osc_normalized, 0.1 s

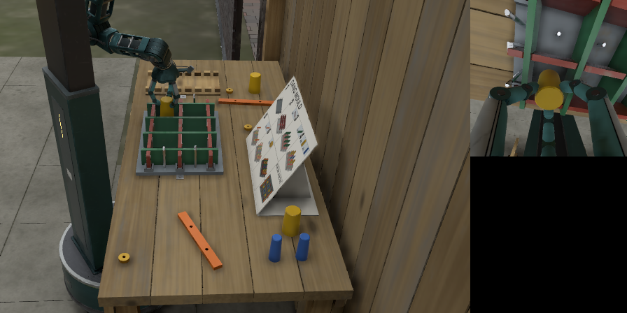R 195 -79 113, 0 0 -100, -76 -66 0, 40, tips 0 -27 152, 25 15 152, -24 14 152. Base. Camera -591 -1558 1054, 49 65 -58, 82 -58 5

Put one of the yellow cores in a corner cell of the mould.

[-0.001, 0.000, -0.021, 0.000, 0.000, 0.000, 0.66, 0.000, 0.000, 0.000, 0.000, 0.000, 0.000, 0.000, 0.000, 0.000, 0.000, 0.000, 0.000]
